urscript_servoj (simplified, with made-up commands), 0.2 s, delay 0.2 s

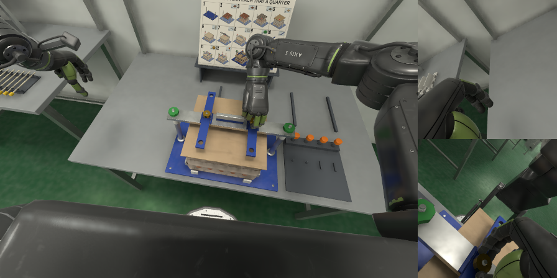R joints 93 16 -109 67 -55 101 43, 451 -113 951, 0 -1 -100, -100 -9 0, 20, tips 12 28 124, 24 63 125, 7 62 125, -10 43 56, -22 42 51. L joints 112 86 -107 114 -115 70 -128, 456 437 1055, 0 0 -100, -94 -34 0, 51, tips 15 -14 124, 24 -80 125, 6 -80 125, -10 -40 66, -21 -39 60. Torso joints 460. Base. Camera 91 10 1412, 50 5 -86, 10 -99 0
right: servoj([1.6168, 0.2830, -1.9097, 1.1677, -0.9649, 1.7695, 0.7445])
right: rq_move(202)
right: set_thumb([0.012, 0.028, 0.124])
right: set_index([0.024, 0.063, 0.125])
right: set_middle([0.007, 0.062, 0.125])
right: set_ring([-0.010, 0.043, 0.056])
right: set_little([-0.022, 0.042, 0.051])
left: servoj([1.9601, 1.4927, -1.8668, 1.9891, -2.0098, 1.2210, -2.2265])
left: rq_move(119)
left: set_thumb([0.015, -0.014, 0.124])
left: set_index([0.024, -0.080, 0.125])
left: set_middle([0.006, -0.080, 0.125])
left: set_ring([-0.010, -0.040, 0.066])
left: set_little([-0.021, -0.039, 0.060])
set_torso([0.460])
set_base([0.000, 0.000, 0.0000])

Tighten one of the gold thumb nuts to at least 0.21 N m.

right: servoj([1.6293, 0.2305, -1.9250, 1.1829, -1.0612, 1.8406, 0.5397])
right: rq_move(163)
right: set_thumb([0.013, 0.021, 0.124])
right: set_index([0.024, 0.071, 0.125])
right: set_middle([0.007, 0.072, 0.125])
right: set_ring([-0.010, 0.041, 0.058])
right: set_little([-0.021, 0.040, 0.053])
left: servoj([1.9597, 1.4929, -1.8674, 1.9870, -2.0092, 1.2191, -2.2282])
left: rq_move(120)
left: set_little([-0.022, -0.039, 0.059])
set_base([0.000, 0.000, -0.0003])
